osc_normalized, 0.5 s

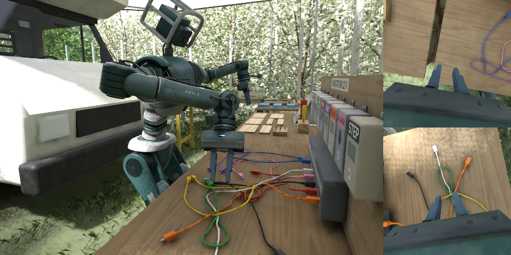R 381 -486 115, 4 -49 -87, -100 -6 -1, 28. L 339 373 232, 20 -1 -98, -2 -100 0, 28. Base. Camera 530 -1119 368, -33 93 -18, 94 33 -2

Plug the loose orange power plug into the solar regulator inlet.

[-0.384, -0.622, -0.120, 0.010, 0.005, -0.759, 0.50, 0.000, 0.000, 0.000, 0.000, 0.000, 0.000, 0.50, 0.000, 0.000, 0.000]
